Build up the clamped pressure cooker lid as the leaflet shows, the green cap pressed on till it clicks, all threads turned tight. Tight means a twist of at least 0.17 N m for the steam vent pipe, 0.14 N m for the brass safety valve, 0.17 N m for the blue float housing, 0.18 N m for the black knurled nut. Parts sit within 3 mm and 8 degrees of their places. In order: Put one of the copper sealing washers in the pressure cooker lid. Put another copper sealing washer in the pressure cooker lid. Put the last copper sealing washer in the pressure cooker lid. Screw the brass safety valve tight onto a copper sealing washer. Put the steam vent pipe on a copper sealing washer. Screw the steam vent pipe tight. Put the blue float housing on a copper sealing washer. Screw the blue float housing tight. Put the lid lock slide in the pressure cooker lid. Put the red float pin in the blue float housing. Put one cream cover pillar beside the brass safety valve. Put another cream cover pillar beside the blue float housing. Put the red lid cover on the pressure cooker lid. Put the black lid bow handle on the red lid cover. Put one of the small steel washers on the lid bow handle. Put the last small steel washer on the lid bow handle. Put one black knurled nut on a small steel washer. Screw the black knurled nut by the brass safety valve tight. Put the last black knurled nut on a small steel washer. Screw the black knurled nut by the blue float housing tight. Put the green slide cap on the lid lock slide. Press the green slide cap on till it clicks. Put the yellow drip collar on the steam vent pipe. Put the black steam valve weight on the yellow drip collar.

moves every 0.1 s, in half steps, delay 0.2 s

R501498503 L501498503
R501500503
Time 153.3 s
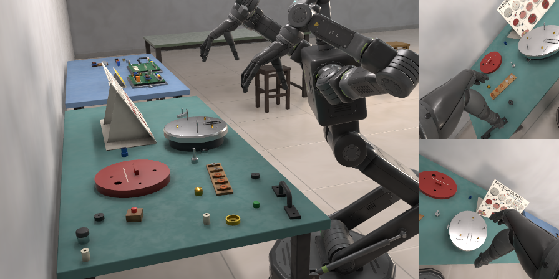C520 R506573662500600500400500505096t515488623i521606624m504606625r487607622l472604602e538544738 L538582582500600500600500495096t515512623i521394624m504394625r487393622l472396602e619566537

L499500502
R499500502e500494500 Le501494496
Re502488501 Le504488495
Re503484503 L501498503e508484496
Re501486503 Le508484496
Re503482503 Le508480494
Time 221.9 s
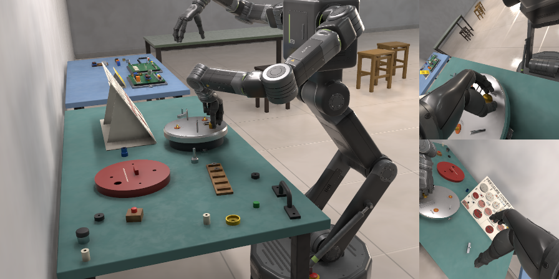C520 R478564740500600500419500441096t515488623i521606624m504606625r487607622l472604602e542546810 L500632654500600500468500405022t515474624i523438624m506435624r490460566l479461559e550581585

L448496503t495498500m500493502
L463496479t492494499
L496498462t498497499
L530498457t500499500e525498456
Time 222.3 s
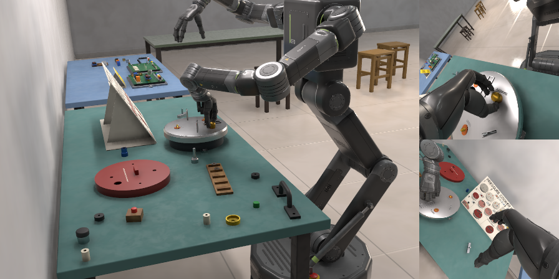C520 R478564740500600500419500441096t515488623i521606624m504606625r487607622l472604602e542546810 L493632659500600500468500405027t516476625i524434625m506436624r490460566l479461559e544581593

L541498469t501500500m500499500
hold
Li499510499
Li499510499m501505499
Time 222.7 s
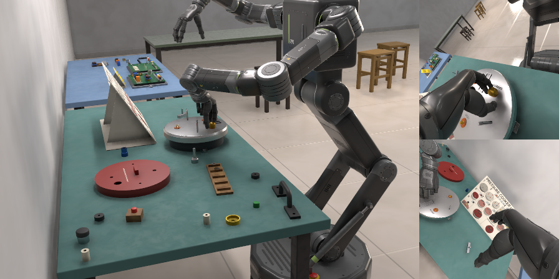C520 R477564740500600500419500441096t515488623i521606624m504606625r487607622l472604602e542546810 L494632653499600501468500405031t514473624i524425626m505431626r490460566l479461559e547580587

L507500490i499511498m501506498
L508500493i499512498m502507498
L508498506i498512497m502507498
L507498518t500498500i498507498m502503498
L505500514t500496500i499503499m501500499
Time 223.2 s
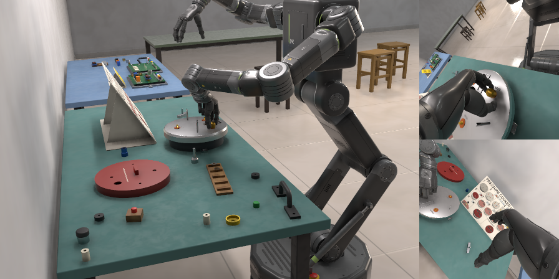C520 R477564740500600500419500441096t515488623i521606624m504606625r487607622l472604602e542546810 L495632653500600501468501405030t515473624i525428626m505429626r490460566l479461559e547580587

L502502507i500499500
L502504501t500496500
Lt500497500
Lt501497499i500501500m500501500
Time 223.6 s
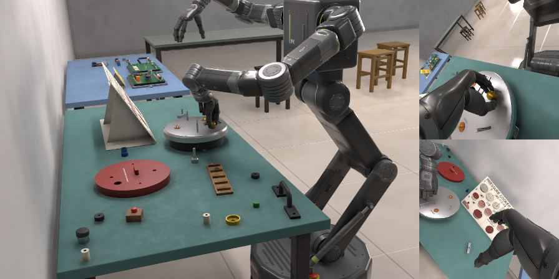C520 R478564739500600500419500441096t515488623i521606624m504606625r487607622l472604602e542546810 L496632655500600500468500405023t515470624i524433625m507431625r490460566l479461559e547581589

L503496500500508500500t502485495i499507498m499507498r500499498l500499498
L503496500500534500500t503472488i498514496m499513495r500500497l501500497
L502496501500562500500t504466484i498516495m499515494r500500497l501499497
L502494504500578500500t503468485m500513495r500500497l501499498
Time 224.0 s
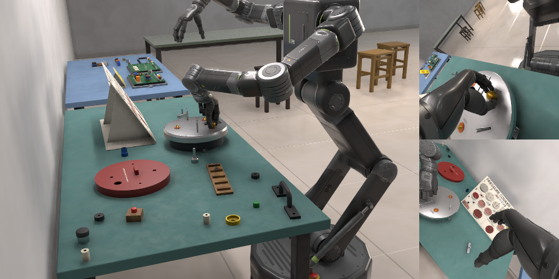C520 R478564740500600500419500441096t515488623i521606624m504606625r487607622l472604602e542546810 L496633655500600500466500406020t516468624i524435625m506433624r490460565l478461559e546581589

L503494502500580500500t501468485i498517494r500500497l501500498
L506494502500582500500r500500497l500500498
L506494499500576500500t497468484r500500497l500500498e466472562
L506494499500550500500t495468484r500499497l500500498
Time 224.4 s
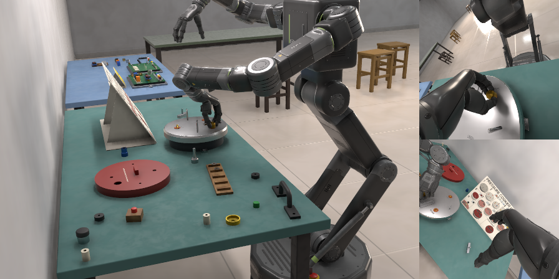C520 R477564740500600500419500441096t515488623i521606624m504606625r487607622l472604602e542546810 L495633655500600500428500431015t521466623i524435625m506437623r490460561l479460555e539578600

hold
Lt493468485r500499498l500499498
hold
Lt495470485i498517494m500509496
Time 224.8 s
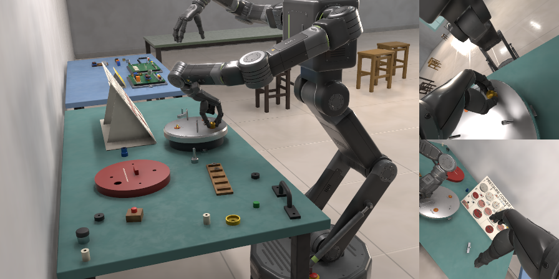C520 R477564740500600500419500441096t515488623i521606624m504606625r487607622l472604602e542546810 L495633656500600500408500460014t523466623i524435625m505438623r490459558l479460553e534574608

Lt495485495i499508498m500504498
L504492498t500501500i500499500m501500500r500500501l500501501
Lm500499500
L504494498t500501500i500498500m500498500
L504496498500476500500t500501500i500498500m500498500
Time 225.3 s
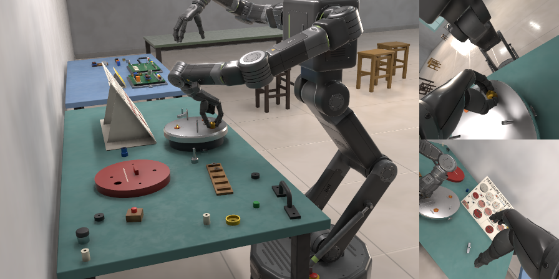C520 R478564740500600500419500441096t515488623i521606624m504606625r487607622l472604602e542546810 L495632656500600500408500460018t522468624i524434625m506437624r490459557l478460552e534574608

L503498500500436500500t500502499i500497500m500497499
L501498498500408500500t496507499i500497500m500495500r500500502l501500502
L502498497502398501500t494508500m501496501e551526413
L504498498502396501500t494505501i500500501r500501505l500501505
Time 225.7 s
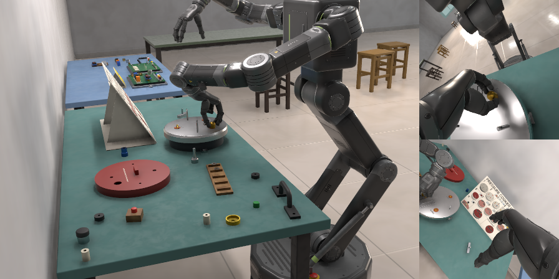C520 R477564740500600500419500441096t515488623i521606624m504606625r487607622l472604602e542546810 L496632656500600499422500437024t522471624i524431625m505434623r490459558l478460552e536576604

L504498498502396501500t496502501i500499501m501498502
L503498500503420500500t498495500i500504500m500503501r500500506l500500505
L503500500503458500500i500506500m500505500
L502502501t500495500i500506500m500506500
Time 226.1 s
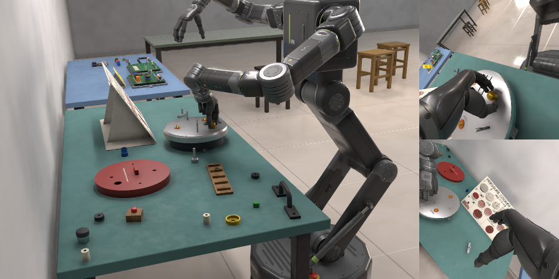C520 R478564740500600500419500441096t515488623i521606624m504606625r487607622l472604602e542546810 L496632655500600499482499402033t516477624i524430626m506429625r491460563l478461557e547581587

Lt500496500i500506500m500505500
Li500506500m500505500
Lt500501500i500502500m500506500
L502498497499520502500m500506500
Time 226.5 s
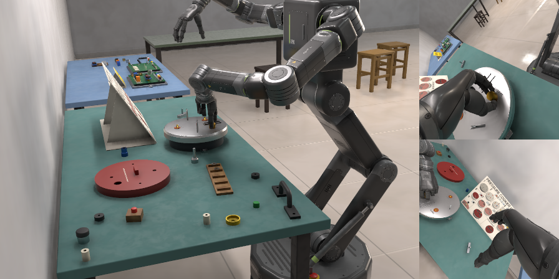C520 R478564740500600500419500441096t515488623i521606624m504606625r487607622l472604602e542546810 L496632656500600500492500400020t515472624i524437626m506437626r491459566l478461560e551582584

L502498497499550502500t500490498i499507498m500504498r500500499l500500499
L502498497500572500500t502476492i498514495m499510494r499500497l500500497
L502498497501580498500t504465485i497520492m499516491l501500497
L502498497500582500500t502468486m499514492r500500497e451472565
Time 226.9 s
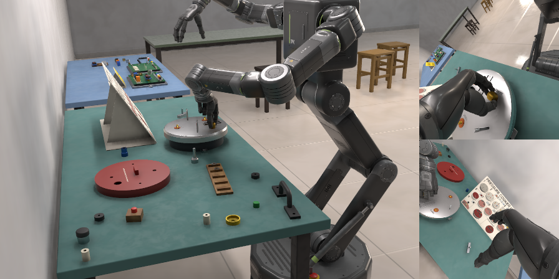C520 R478564740500600500419500441096t515488623i521606624m504606625r487607622l472604602e542546810 L496632656499600500471500404017t516471624i524438626m506440626r490459566l478461559e548582587

L504496498500580500500t500466485i495522491m500515492r500500497l501499498
L505494496497562500500l501500498
L506494495497532500500t495468485i495523490m500513493r500500497l500500498
Lt492468485m500511494l500500498
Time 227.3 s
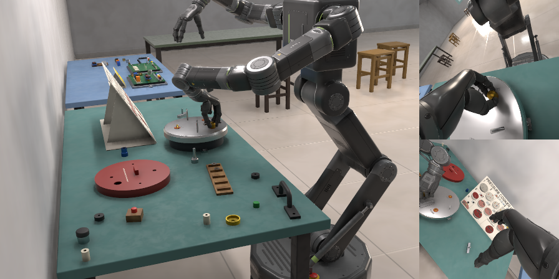C520 R477564740500600500419500441096t515488623i521606624m504606625r487607622l472604602e542546810 L495633656500600501426501433012t524467624i525437626m506443624r490459562l479460556e539578599

Lt490468485r500499497l500500498
hold
Lt493477491i493516495m500507496r500500499l500500499
L506492492t497493498i497504499m500502499r500501501l500500501
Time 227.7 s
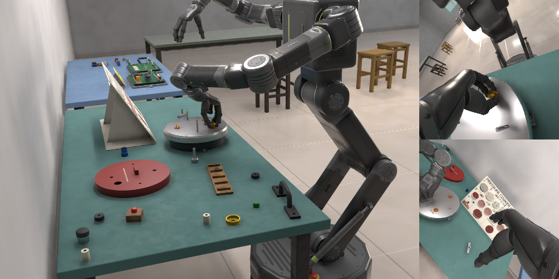C520 R477564740500600500419500441096t515488623i521606624m504606625r487607622l472604602e542546810 L495633657499600501421500439011t525467624i529439626m506444624r490459559l479460553e537577602

Lt500501500i500499500m500499500
Lm500498500r500500501
L508494493498496499500t500502500i501499500m500498500
L506496495498474499500t500502499i500498499m500498499
L504498495500454500500t498506500i500494499m501493499r500500501l500500501
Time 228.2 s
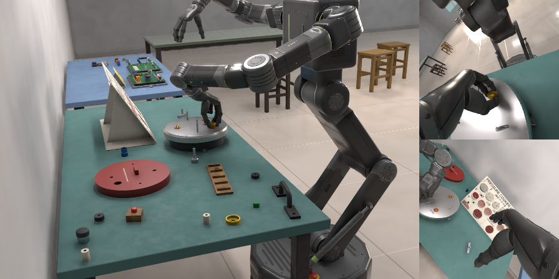C520 R477564740500600500419500441096t515488623i521606624m504606625r487607622l472604602e542546810 L495632656500600501421500439016t525469624i529437626m505441625r490460559l478460554e537576603

L504500495500442500500t493508500i498493499m501489499r500500502l501501502
L502498497500444500500t490498501i495506500m502497500r500500506l501501505e528512453
L501498498500462500500t492496501i495505500m501498501
L500500500i497506500m500498501
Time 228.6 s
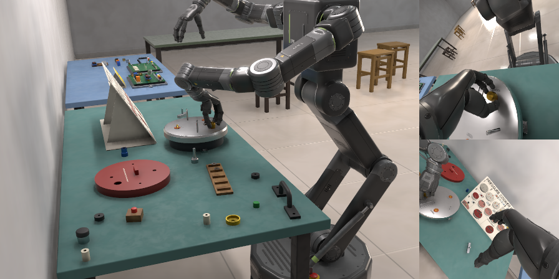C520 R478564740500600500419500441096t515488623i521606624m504606625r487607622l472604602e542546810 L496632655500600500442500418030t521476624i528431625m506432624r490460561l479461556e541579596

Lt499495500i499501500
Lt500495500
Lt500499500m500501500
L501498498500508500500t501485495i498509497m500508497r500500499l500499499
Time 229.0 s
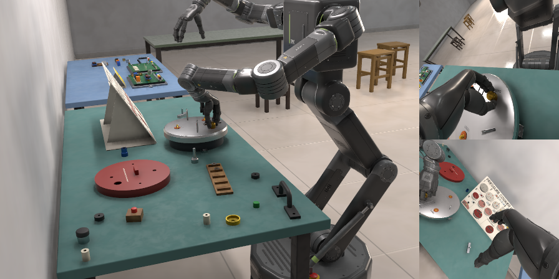C520 R478564740500600500419500441096t515488623i521606624m504606625r487607622l472604602e542546810 L496632656500600500452500412023t515470625i524436626m506430625r490460566l479461559e543579592

L503498500500534500500t503472489i497516495m500514495r500500497l500500498
L502498501500562500500t505465483i497520492m499516493l501500497
L502496501500576500500i497520492m499513495r500500497l501500497
L502496501500580500500t502466483i497521492r500500497
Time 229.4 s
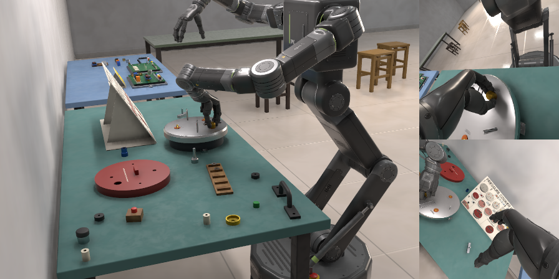C520 R478564740500600500419500441096t515488623i521606624m504606625r487607622l472604602e542546810 L496633655500600500440500420016t516467624i523437625m506436623r490460564l479461558e542579595

L504496501500582500500t499467484r500500497l500500498
L503494500500576500500t496467484r500500497l500500498e474472561
L504494498500548500500
Lt492469485m502511495r500499497l500499498
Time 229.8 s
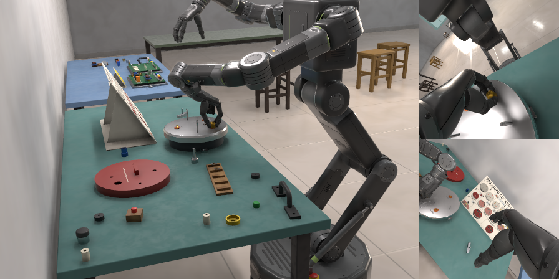C520 R477564740500600500419500441096t515488623i521606624m504606625r487607622l472604602e542546810 L496633656500600500407500463012t523465623i525438625m504438623r491460560l479461555e535575608

hold
L504494501499502502500t490470485r499499498l500499498
hold
Lt491471485i495519492
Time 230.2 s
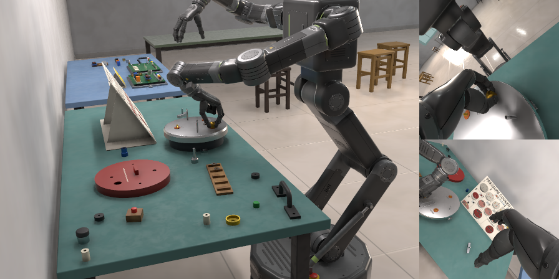C520 R477564740500600500419500441096t515488623i521606624m504606625r487607622l472604602e542546810 L495633656500600501403501476011t524464623i525439625m505438624r491459557l479460552e533573612

Lt495486495i498509497m501505498
L503492500t500501500i501500500m500499500r501500500l500500501e496488502
Li501499500e494484501
Lt499501500i500498500m500498500
L503496500500476500500t499501500i499498500m500498500
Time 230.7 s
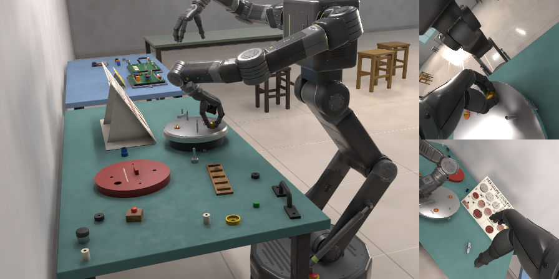C520 R478564740500600500419500441096t515488623i521606624m504606625r487607622l472604602e542546810 L496632656500600500403500476014t525466624i526438626m505437624r490459557l478459552e533573612

L504498498500436500500t499502500i500497500m500497500e517510450
L502500497500406500500t495508500i499493500m500493501r499500503l501501502
L502498497500396500500t491509500m501495501r499501504l501501504
L502500497500394500500t492506500i499497500m501498501r500501507l500501503
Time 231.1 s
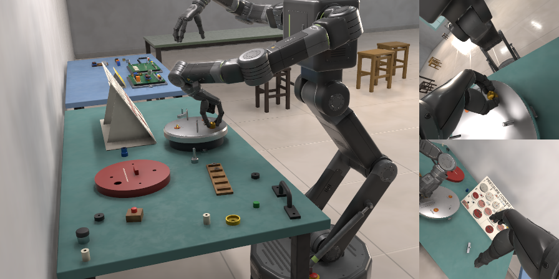C520 R477564740500600500419500441096t515488623i521606624m504606625r487607622l472604602e542546810 L496632656500600500413500451021t524470624i526434626m505433624r491459557l478460552e534572607

L502498497502394501500t495500500i499502499m501499500r500501505l500501505
L503498500502420501500t498495500i499506499m501504500r500500505
L503500500502458501500i499505500m501505500
Lt500496500i500504500
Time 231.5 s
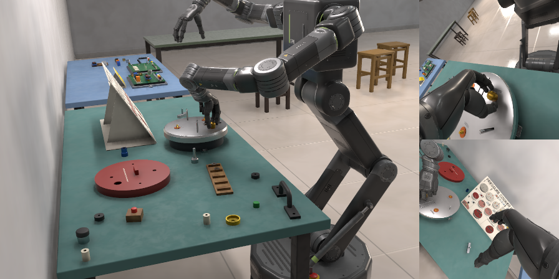C520 R478564740500600500419500441096t515488623i521606624m504606625r487607622l472604602e542546810 L496632656500600500466500406031t515476624i524431625m506429625r490460564l479461558e544577590

L501502498t500497500i500504500m500505500
Lt500501500i500504500m500505500
Lt500502500i500504500m500505500
L502496497500520500500i500499500m500505500
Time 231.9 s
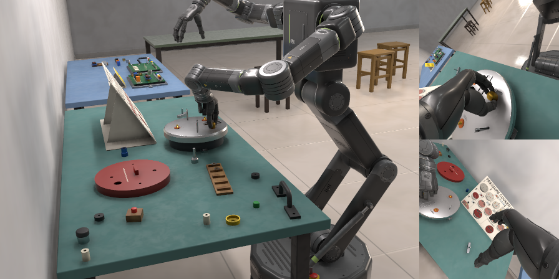C520 R477564740500600500419500441096t515488623i521606624m504606625r487607622l472604602e542546810 L496632656500600500476500403021t515472624i524436625m507436625r490460566l479461559e547579586

L502498497500550500500t500499500i500501500m500501500
L501498498500572500500t501484496i498508498m499507497r500500498l500499499
L501498498500578500500t503470490i497516495m499513493r500500497l501500497
L502496497500580500500t503470488i497517494m499514493r500500497l501499497
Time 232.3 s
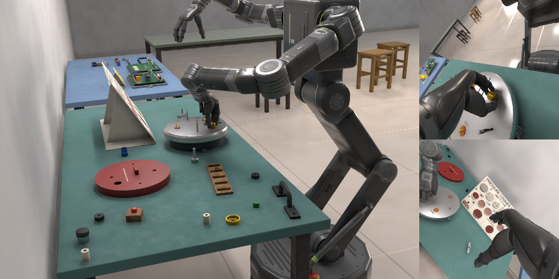C520 R478564740500600500419500441096t515488623i521606624m504606625r487607622l472604602e542546810 L496632656500600500456500410020t515472624i524436626m506439626r490460566l479461559e545578589

L502496497500582500500t500475490i498516494m500512494r500500497
L505496496498562499500t498473488i498518493m500513493r500500497l501499498
Lt495470487i497521492m500513493r500500497l500500498e484484525
L505494494497510500500t493469485i497522491r500500497l500500498
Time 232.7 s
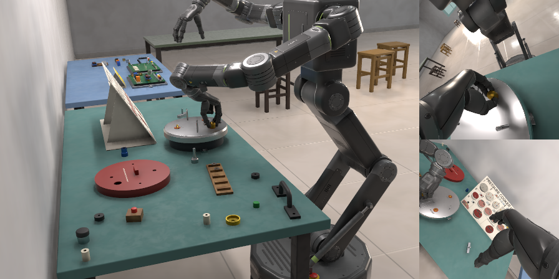C520 R477564740500600500419500441096t515488623i521606624m504606625r487607622l472604602e542546810 L495633656500600501416500446014t523467623i524436626m505442625r490460562l479460556e537575603

L505494494499502502500t492469485r500500497l500500498
Lt491469485l500499498
Lr500499498l500499498
Lt493478491i496515495m501509495
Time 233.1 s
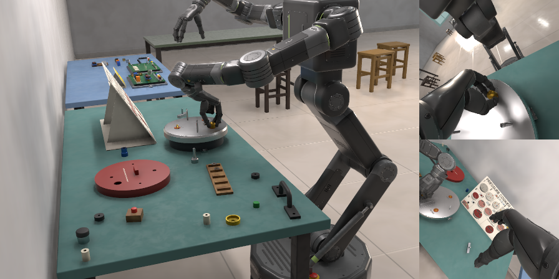C520 R477564740500600500419500441096t515488623i521606624m504606625r487607622l472604602e542547810 L495633656500600501412500452012t523467623i526437626m504443624r490460559l479460553e535573606

L505492494t498493498i499504499m501503499r500500501l500501501
Lt500501500i500499500m500499500l500501501
Lt500501500m500498500
L506494495500494500500t500501500i500499500m500498500
L504498495500468500500t500502499i500498499m500499499
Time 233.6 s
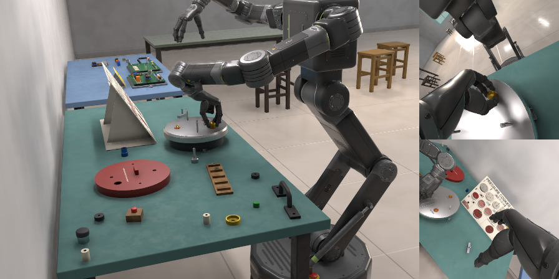C520 R477564740500600500419500441096t515488623i521606624m504606625r487607622l472604602e542547810 L495632656500600501412500452015t523468624i526435626m503442625r491460558l478460553e535573606

L501500498500442500500t498506500i500494500m500493499r500500502l501500502
L501500498500428500500t495507501i499495500m501491500l501501502
L503498500500430500500t492499501i498505500m503497500r499500507l500501506
L503498500500456500500i498507500m503498501
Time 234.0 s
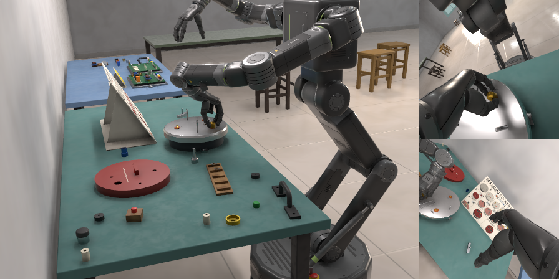C520 R478564740500600500419500441096t515488623i521606624m504606625r487607622l472604602e542547810 L496632656500600500423500437022t523472623i526432625m503437625r491460559l479460553e537575601

L502498501502482501500t497495500i499507500m502499500
L502500501t499495500i500502500r500500501
Lt500498500
Lt501490497i499507498m500506499r500500499l501500499
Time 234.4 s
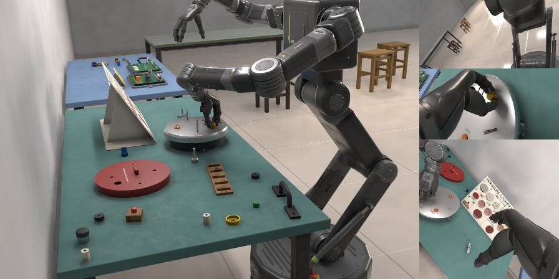C520 R478564740500600500419500441096t515488623i521606624m504606625r487607622l472604602e542547810 L496632656500600500447500415023t515471624i524436626m506431625r490460566l478461559e542578593

L501498498500506500500t502480493i498512496m499511497r500500497l501499497
L501498498500534500500t503475490i497515494m499512495e478484529
L502496501500562500500t502481493i497513495m500507497r500500497l501499497
L502496501500578500500t502478492i497515495m500508497r500500497
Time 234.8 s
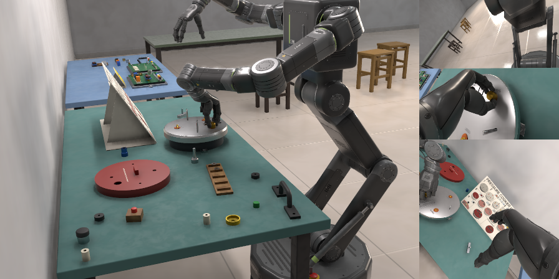C520 R478564740500600500419500441096t515488623i521606624m504606625r487607622l472604602e542547810 L496632655500600500446500416017t515468624i524437626m506436624r490460565l479461558e542578593

L503496500500580500500t500475490i497518494m500509497l500500498
L503496500499582502500t498471488i498520493m500509497r500500497l500500498
L502496497499574502500t496468486i497522492m500510496l500500498
L502494497500548500500t493467484i497523490m500510495r500499497l500499498
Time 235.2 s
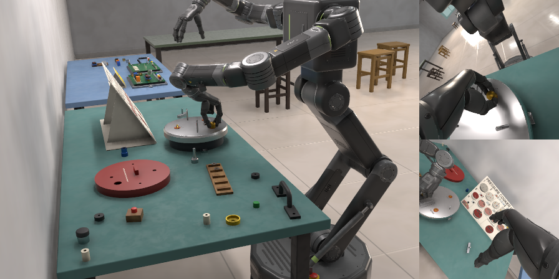C520 R477564740500600500419500441096t515488623i521606624m504606625r487607622l472604602e542547810 L496633656500600501414501449015t521467624i523437626m505439623r490460561l479460555e535574605

Lt492469484i496521491m501512494l500499498
Lt490470485r500499498
hold
Lt491471486i494518493m501512494r500499499l500499499
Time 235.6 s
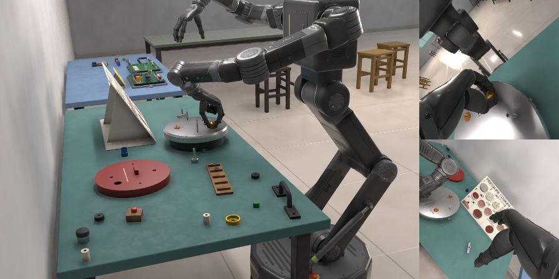C520 R477564740500600500419500441096t515488623i521606624m504606625r487607622l472604602e542547810 L496633656500600501402501482011t525464623i526440625m504438624r490459558l478459552e532572613

Lt495486495i497509497m501506497
Lt500500499i501500500m500499500r500500501l500500501
L504492498t500501500i501500500r500501501l500501501
Lt500501500i500499500m500498500
Lt499501500i500498500m500498500
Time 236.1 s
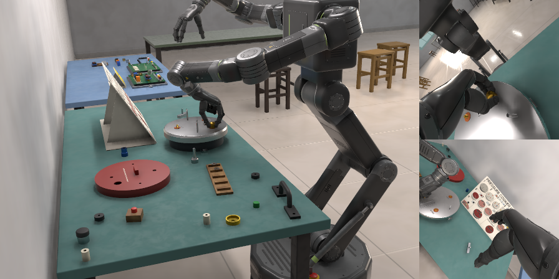C520 R477564740500600500419500441096t515488623i521606624m504606625r487607622l472604602e542547810 L496632656500600501402501482014t526466623i527438626m505437624r490458557l478459552e532572613

Lt499502500i500497500m500497500
Lt495511500i499490499m500490500r500500502l501501502
Lt492511501i498491500m501491501r500499504l501501504
Lt493508501i498494500m501495501r500500504l500501503
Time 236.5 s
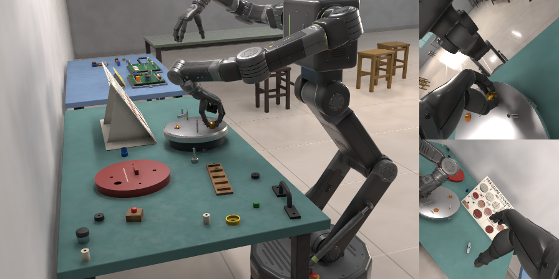C520 R478564740500600500419500441096t515488623i521606624m504606625r487607622l472604602e542547810 L496632656500600500402500482020t525469624i527435626m505433624r490459558l478459552e532572613

L502492497499498502500t495503500m501501500l500500502e497488498
L507474490499490502500i499500500m501502500r500500502l500500502e498476476
L513460480500478500500t498500500r500500502e505470451
L520466460501462498500r500500502l500500502e518484423
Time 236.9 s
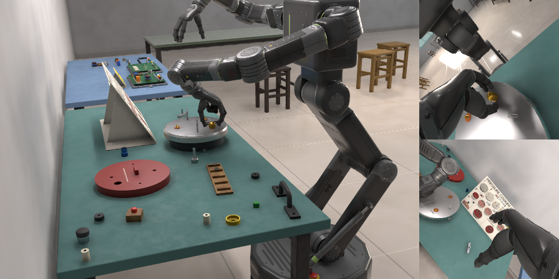C520 R477564740500600500419500441096t515488623i521606624m504606625r487607622l472604602e542547810 L496631655500600500402500481037t517479624i524428625m506427625r490459562l478460556e532571612

L522478444501450498500r500500502e534498408
L518488433500442500500r500500502l501500502e545506404
L511492433502440501500e550506410
L502498434502440501500r500501501e548506423
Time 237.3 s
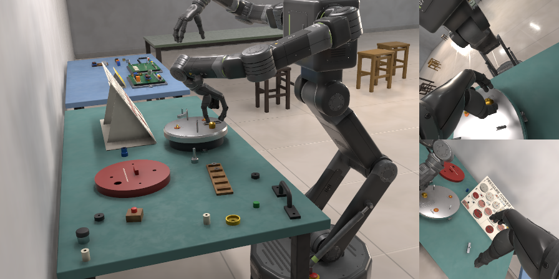C520 R478564740500600500419500441096t515488623i521606624m504606625r487607622l472604602e542547810 L499625647500600500411500455036t515479624i524428625m506428625r490459565l478460558e535568598

L497502435501440498500l500501501e549512435
L488506436501442498500e545514447
L481510436500442500500
L473510440499442502500
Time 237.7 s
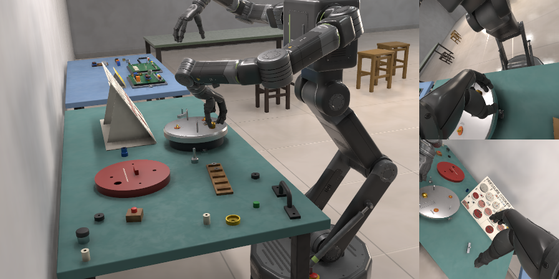C520 R478564740500600500419500441096t515488623i521606624m504606625r487607622l472604602e542546810 L499625634500600500437500422036t515479624i524428625m506428625r490460566l479461560e545569582

L471514443500442500500
L463518447500440500500
L457522450500442500500
L454526458500442503500
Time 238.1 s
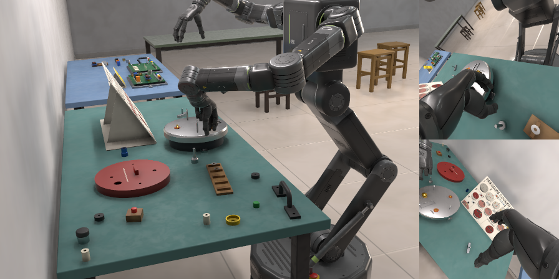C520 R478564740500600500419500441096t515488623i521606624m504606625r487607622l472604602e542546810 L493628622501600500474500404036t515479624i524428625m506428625r490460566l479461560e553571574

L453532467500444503500e512508494
L458542476499448502500
L466546485499456502500
L482532494499474502500
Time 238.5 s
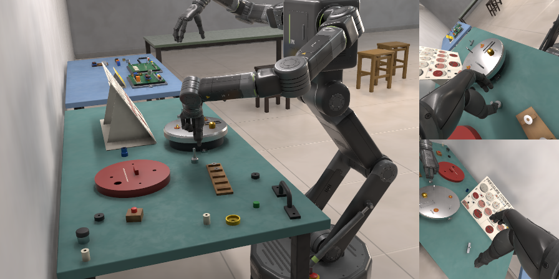C520 R478564740500600500419500441096t515488623i521606624m504606625r487607622l472604602e542546810 L483634614500600500514500401036t515479624i524428625m506428625r490460566l479461560e557573572

hold
hold
hold
L503500500
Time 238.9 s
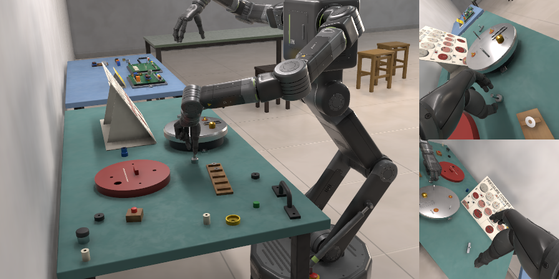C520 R477564740500600500419500441096t515488623i521606624m504606625r487607622l472604602e542546810 L479640613500600500530500405036t515479624i524428625m506428625r490460566l479461560e557576573

L504512501
L506526502
L506536502
L503536500
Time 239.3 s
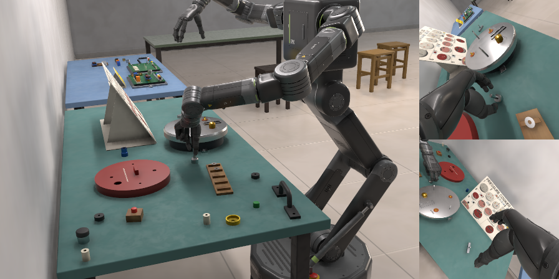C520 R478564740500600500419500441096t515488623i521606624m504606625r487607622l472604602e542546810 L480641613500600500529500404036t515479624i524428625m506428625r490460566l479461560e557576573

L502530497
L501522498
L503512500
hold
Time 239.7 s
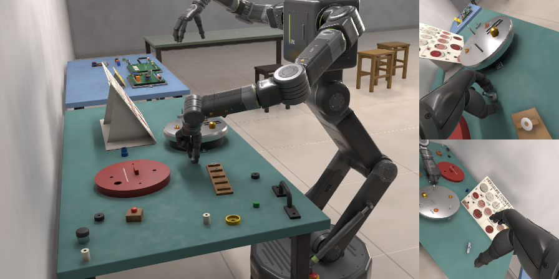C520 R477564740500600500419500441096t515488623i521606624m504606625r487607622l472604602e542546810 L480648613500600500529500404036t515479624i524428625m506428625r490460566l479461560e557580575

hold
Lt500497500i500503500m500503500
Lt500495500i500505500m500505500
Li500505500m500505500
Lt500496500i500505500m500505500
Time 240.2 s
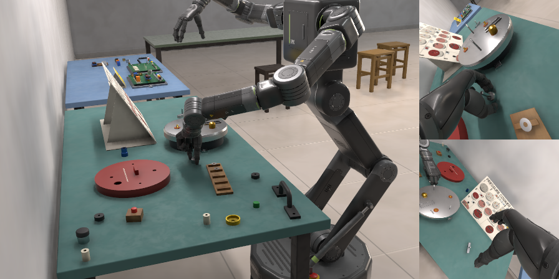C520 R478564740500600500419500441096t515488623i521606624m504606625r487607622l472604602e542546810 L480649613500600500529500404033t515477624i524429626m506430625r490460566l479461560e557581576

Lt500496500i500505500m500505500
Lt500496500i500506500m500505500
Lt500496500i500506500m500505500
Lt499500500i500502500m500501500
